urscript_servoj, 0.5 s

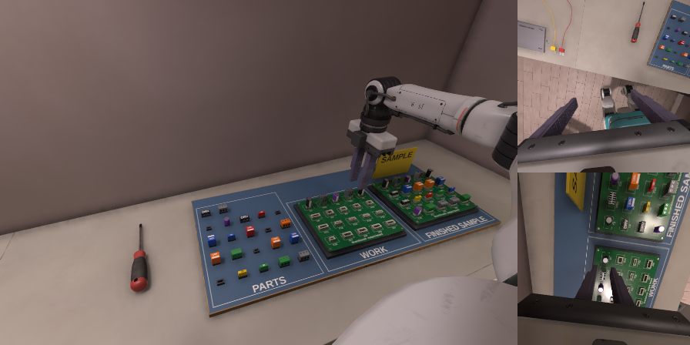R joints 100 85 -103 65 -88 87 -85, 374 -669 91, 0 0 -100, -91 41 0, 30. L joints 150 30 -110 97 141 -98 61, 349 130 397, 0 0 -100, 0 -100 0, 128. Torso joints 357. Base. Head -42 34. Camera 135 -60 524, 61 -56 -57, -68 -74 0
servoj([1.7389, 1.4761, -1.8037, 1.1338, -1.5304, 1.5177, -1.4898]) # right
rq_move(195) # right
servoj([2.6139, 0.5300, -1.9242, 1.6946, 2.4604, -1.7127, 1.0639]) # left
rq_move(0) # left
set_torso([0.357])
set_base([0.000, 0.000, 0.0000])
set_head([-0.7415, 0.6012])

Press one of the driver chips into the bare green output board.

servoj([1.7116, 1.3825, -1.7598, 1.3516, -1.5352, 1.5281, -1.1797]) # right
set_base([0.000, 0.000, 0.0005])
set_head([-0.7398, 0.6008])
